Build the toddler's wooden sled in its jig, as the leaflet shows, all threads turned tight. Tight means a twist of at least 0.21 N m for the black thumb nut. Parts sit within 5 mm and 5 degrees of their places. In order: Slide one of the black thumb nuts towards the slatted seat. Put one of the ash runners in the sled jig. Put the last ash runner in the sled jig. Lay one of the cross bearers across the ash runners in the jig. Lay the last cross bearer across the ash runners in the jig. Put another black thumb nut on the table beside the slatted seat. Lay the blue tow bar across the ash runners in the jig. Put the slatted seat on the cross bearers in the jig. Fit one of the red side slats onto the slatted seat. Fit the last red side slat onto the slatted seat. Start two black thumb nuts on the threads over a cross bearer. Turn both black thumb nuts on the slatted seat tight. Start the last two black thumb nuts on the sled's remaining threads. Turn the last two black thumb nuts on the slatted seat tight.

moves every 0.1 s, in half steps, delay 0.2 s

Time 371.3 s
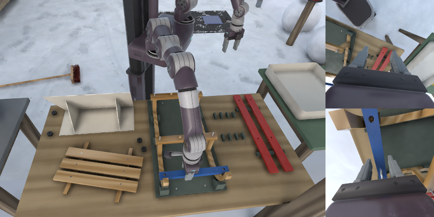C549 R532711348500600500487500599046e518609400 L603672519500600500594500534064e564563546

R510466577500482500500
R511498586500480500500
R510508572502484501500
R505508548502490501500
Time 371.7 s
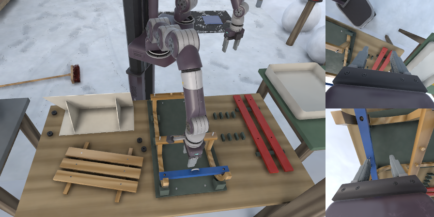C549 R534702361500600499477501597055e520592405 L603672520500600500594500534064e564563546

R503504522
R499500507501498498500
hold
hold
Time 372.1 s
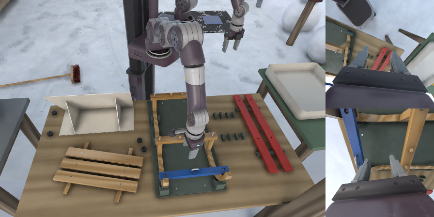C549 R535703367499600500472500596055e522590407 L603672519500600500594500534064e564563546

R500496503
hold
B500500499
B499501489
B498503471
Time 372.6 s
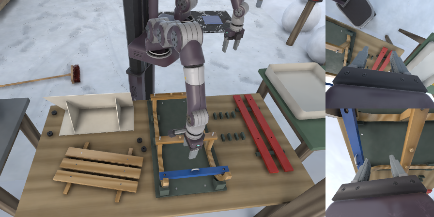C549 R535703367500600500472500596055e522590407 L603672519500600500594500534064e564563546

B497504454
B496505447
B496505449
B497504459
